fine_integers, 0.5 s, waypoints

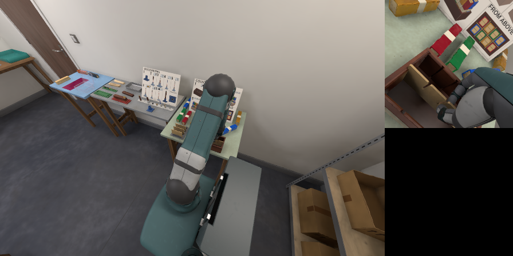R 59 -449 62, -5 26 -96, 5 -96 -26, 0, tips 23 47 120, 18 60 109, 6 44 74. Base. Head -64 50. Camera -26 104 855, 28 -58 -77, -90 -44 0
5856,-44933,6202,-28745,-877,672,0,2283,4737,12023,1824,5984,10937,632,4365,7380,0,0,0,-11172,8744

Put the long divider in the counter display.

5883,-44893,5817,-29277,-812,734,0,2820,5340,11736,1881,5687,10795,630,4351,7420,-1,-1,2,-11168,8744
